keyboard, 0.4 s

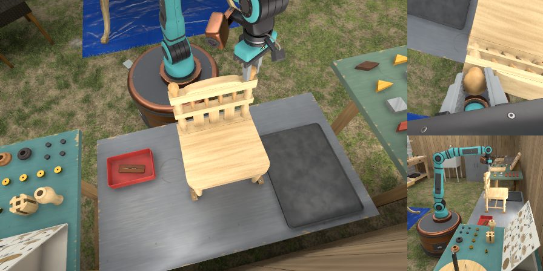R 108 541 488, 0 100 -1, -74 0 -67, 29. Base. Camera 970, -5 88 46, 100 6 0

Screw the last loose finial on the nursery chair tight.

> s1 z11
